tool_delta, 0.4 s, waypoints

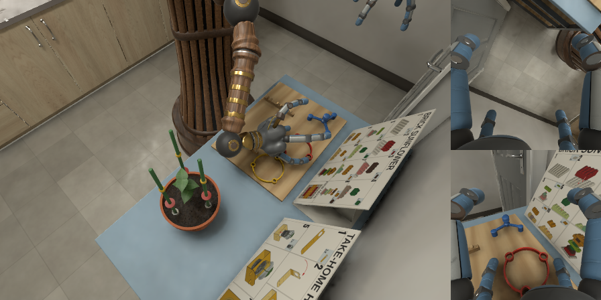R 268 728 500, 92 22 31, 8 69 -72, 184, tips 0 -102 179, 102 0 179, 0 102 179, -102 0 179. L 578 565 937, -1 100 0, -83 -1 -55, 195, tips 0 110 179, 110 0 179, 0 -110 179, -110 0 179. Base. Camera 859, 0 86 51, 100 0 0

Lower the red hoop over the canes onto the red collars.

R496502507500501500499t500500500i499500500m500499500r501500500 L500500500 B500500500
